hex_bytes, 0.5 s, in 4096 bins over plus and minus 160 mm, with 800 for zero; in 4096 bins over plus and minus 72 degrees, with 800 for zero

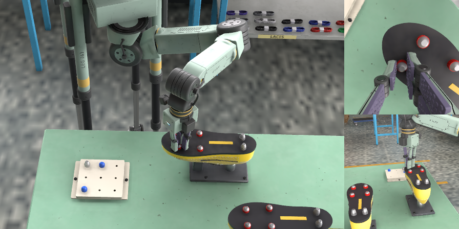R 64 1305 1018, 0 100 0, 79 0 61, 15. Base. Camera 1460, 3 76 65, 100 -4 0

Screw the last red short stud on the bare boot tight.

7FD7FF7E18037FE807C01800800800
